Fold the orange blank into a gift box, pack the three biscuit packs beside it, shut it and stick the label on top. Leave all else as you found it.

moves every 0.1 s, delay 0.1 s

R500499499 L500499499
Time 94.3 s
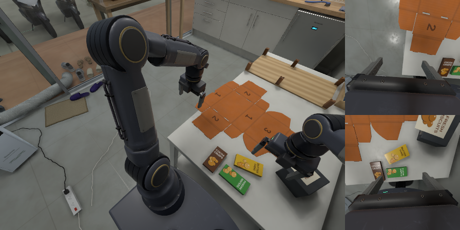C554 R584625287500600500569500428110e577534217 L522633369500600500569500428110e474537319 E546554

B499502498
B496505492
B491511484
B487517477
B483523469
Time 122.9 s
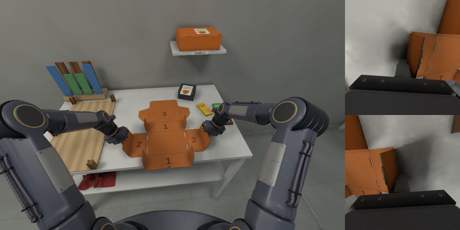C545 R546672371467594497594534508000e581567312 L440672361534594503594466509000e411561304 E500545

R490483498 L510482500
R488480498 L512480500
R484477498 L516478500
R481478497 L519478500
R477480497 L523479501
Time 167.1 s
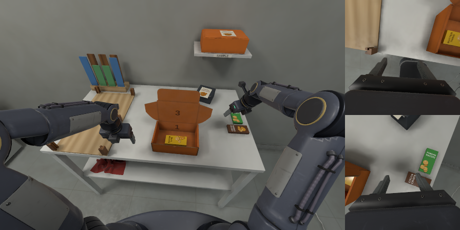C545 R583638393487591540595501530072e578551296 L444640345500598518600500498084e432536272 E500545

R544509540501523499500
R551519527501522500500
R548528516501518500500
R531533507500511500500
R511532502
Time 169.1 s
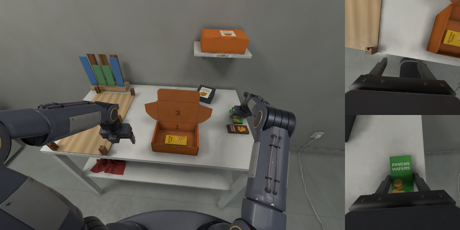C545 R607671415504591542600500491064e580585324 L444640345500598518600500498084e432536272 E500545

hold
R500501500500500500497
hold
R500501499501500500497
hold
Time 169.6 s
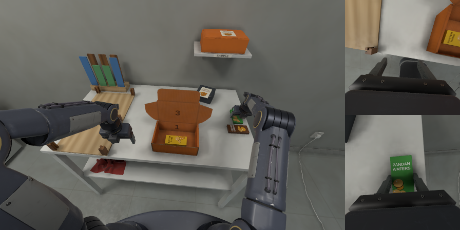C545 R607671415504591542600500491057e580585324 L444640345500598518600500498084e432536272 E500545

R499497499500500500497
R499492499
R499478498500499500497
R500462496
R499462496
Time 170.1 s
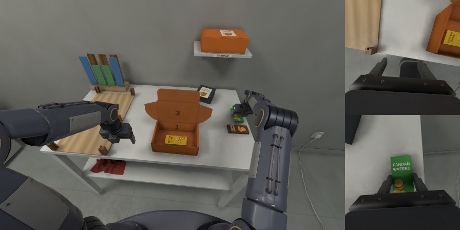C545 R607663414503591542600500492056e579580321 L444640345500598518600500498084e432536272 E500545

R499480497500501500497
hold
R500500499500500500500
hold
hold
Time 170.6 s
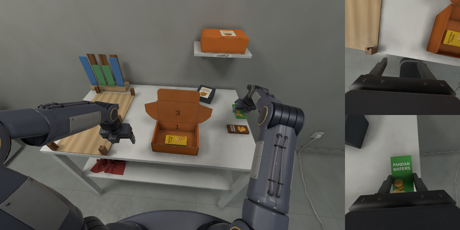C545 R607658414504591542600500491056e579577320 L444640345500598518600500498084e432536272 E500545

R500488498
R499475497
R497457494500499500500
R495445490500497500500
R488442484500492500500
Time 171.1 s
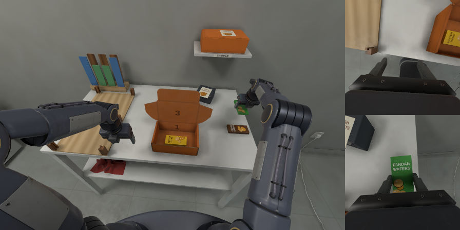C545 R606645412503591542600500492056e578572317 L444640345500598518600500498084e432536272 E500545

R481447476500487500500e495466473
R477456464500483500500
R477468454500481500500
R479480444500480500500
R480492439500480500500
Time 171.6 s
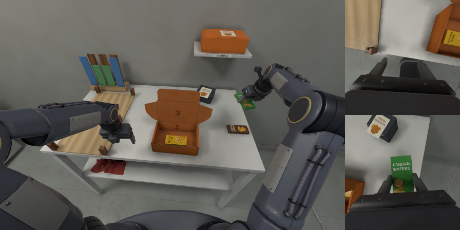C545 R595622392490590542597500523056e578550295 L444640345500598518600500498084e432536272 E500545

R482498436499481500500
R483500437499481500500
R481501437499481500500
R476503442500480500500
R463507459500479500500
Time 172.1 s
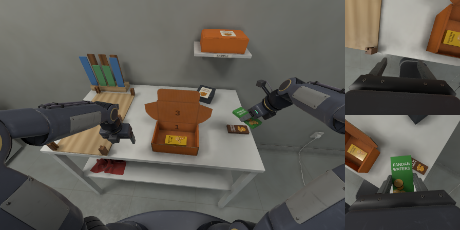C545 R584622360477590536583499556056e580540268 L444640345500598518600500498084e432536273 E500545

R449512478499478501500
R440516495499479501500
R439516504499481500500
R438516508500481500500
R440515508500482500500
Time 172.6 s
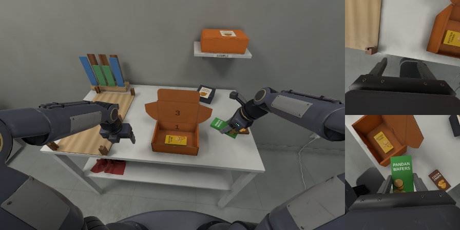C545 R557629356466591525559500580056e579540270 L444640346500598518600500498084e432536273 E500545

R440515508500482500500
R439516509500481500500
R439516509500481501500
R440517508501482501500e478513538
R446523508501484500500
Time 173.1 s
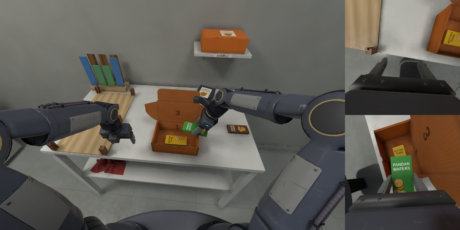C545 R522639362459591510525500597056e571546293 L444640345500598518600500498084e432536272 E500545

R452532509500487500500
R466544510500492500500
R482551508
R493542505501499501500
R498528502501500501500
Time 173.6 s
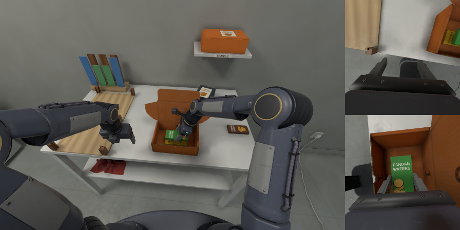C545 R506661367458591504511500599056e562559312 L444640345501598518600500498084e432536272 E500545

R501517500
R501512499500501500516
R501506499
hold
hold
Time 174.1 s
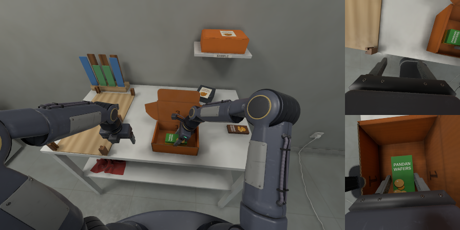C545 R505667367458591505512500599070e562562315 L444640345501598518600500498084e432536272 E500545

hold
hold
R501488499
R504475499
R511458498
R519448497
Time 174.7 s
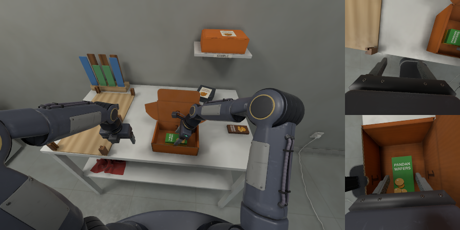C545 R507660367458591505512500599072e564557309 L444640345501598518600500498084e432536272 E500545

R533448494
R546459491500499499500
R555477488
R562489487500499498500e521491475
R565496485
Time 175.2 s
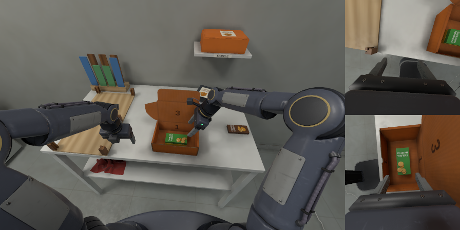C545 R529640363459591505511500599072e575548293 L444640345501598518600500498084e432536272 E500545

R563496485499499498500
R563497486
R562497490500500498500
R563499501500500498500
R560501515500499498500
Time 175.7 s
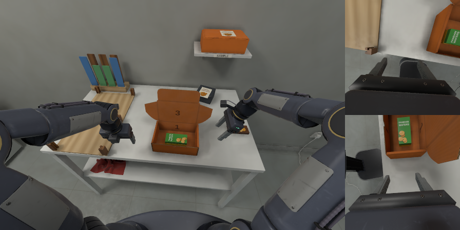C545 R560638357461592504511500599072e583546285 L444640345501598518600500498084e432536272 E500545

R554504529499499498500
R550506539
R547506542500500498500
R546507541
R541512537501500498500
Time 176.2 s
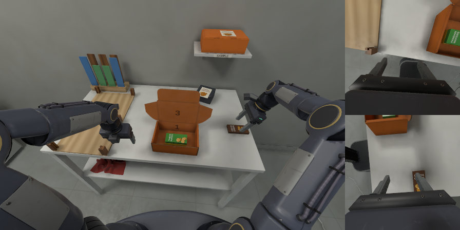C545 R592641374464593503509500600072e591564303 L444640345500598518600500498084e432536272 E500545

R537519534500499498500
R525526524
R510531510
R501521501
R499508499
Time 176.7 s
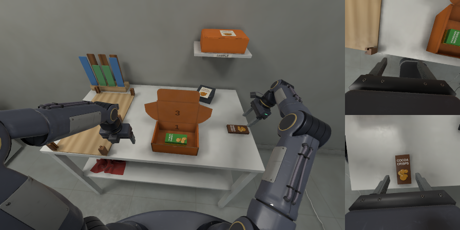C545 R605652386465594502508501600072e594582314 L444640345500598518600500498084e432536272 E500545

R498500500
hold
hold
hold
hold
hold
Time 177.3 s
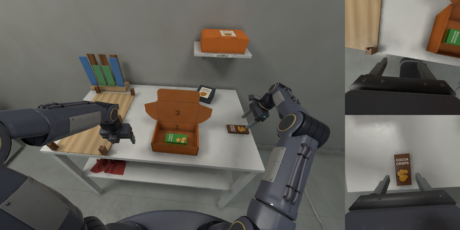C545 R605654387466594503509500600072e595583315 L444640345500598518600500498084e432536272 E500545

hold
R495513500
R492527501501500500497
R490534500
R490532500
R491525500500500499496
